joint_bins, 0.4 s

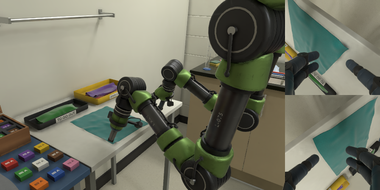R joints -12 1 121 -17 -109 -55, 532 -123 67, 53 37 -76, 23 80 55, 49, tips 0 -34 146, 12 32 146, -12 33 146. L joints -14 2 120 -18 -109 -54, 534 107 69, 53 -38 -76, -22 81 -55, 49, tips 0 34 146, 12 -32 147, -12 -33 146. Torso joints 610. Base. Camera -16 733 549, 52 -77 -37, -82 -57 2

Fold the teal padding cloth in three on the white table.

126 128 129 120 132 116 106 128 127 128 128 130 128 128 130 128 125 128 128 120 132 117 106 128 129 128 128 126 128 128 126 128 128 128 128 128
